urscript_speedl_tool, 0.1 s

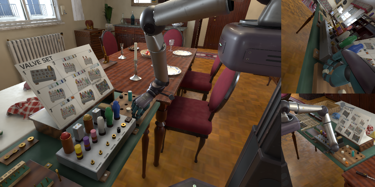R -6 521 674, -33 94 -6, -62 -27 -74, 8, tips 15 36 124, 24 59 125, 6 60 125, -10 40 65, -22 39 59. Base. Camera 558, 1 49 87, 100 -2 0

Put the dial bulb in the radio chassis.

speedl(in_tool([-0.013, 0.017, -0.056, 0.00, 0.00, 0.00]), a=5)
rq_move(255)
set_thumb([0.000, 0.000, 0.000])
set_index([0.000, 0.000, 0.000])
set_middle([0.000, 0.000, 0.000])
set_ring([0.000, 0.000, -0.017])
set_little([0.005, 0.005, -0.015])
set_base([0.000, 0.000, 0.00])
